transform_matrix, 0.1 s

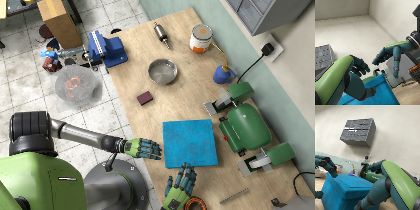R 462 2 124, 42 76 -50, 53 24 82, 96, tips 15 -12 123, 21 106 124, 4 106 125, -13 107 122, -28 104 102. L 394 82 99, 85 -45 -26, -23 12 -97, 41, tips 15 -19 124, 21 -75 125, 4 -76 125, -12 -76 122, -27 -78 109. Camera 380 -16 953, 9 35 -93, 97 -25 -1
right matrix: -0.738 0.526 0.422 0.462 0.605 0.240 0.760 0.002 0.298 0.816 -0.495 0.124; gripper: 0.096; thumb: 0.015 -0.012 0.123; index: 0.021 0.106 0.124; middle: 0.004 0.106 0.125; ring: -0.013 0.107 0.122; little: -0.028 0.104 0.102
left matrix: -0.466 -0.231 0.854 0.394 -0.885 0.122 -0.450 0.082 -0.001 -0.965 -0.261 0.099; gripper: 0.041; thumb: 0.015 -0.019 0.124; index: 0.021 -0.075 0.125; middle: 0.004 -0.076 0.125; ring: -0.012 -0.076 0.122; little: -0.027 -0.078 0.109

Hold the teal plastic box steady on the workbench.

right matrix: -0.742 0.517 0.426 0.461 0.599 0.228 0.768 0.003 0.300 0.825 -0.479 0.120
left matrix: -0.476 -0.217 0.852 0.394 -0.879 0.127 -0.459 0.072 -0.008 -0.968 -0.251 0.095; middle: 0.004 -0.075 0.124
